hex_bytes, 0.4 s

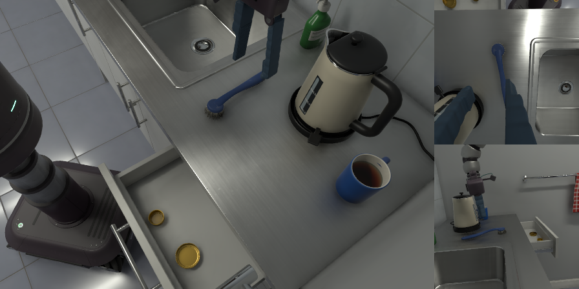R 67 520 541, -7 100 -7, -69 1 73, 75. Camera 648, 2 87 50, 100 -2 0

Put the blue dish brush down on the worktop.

8397F275180080080059C
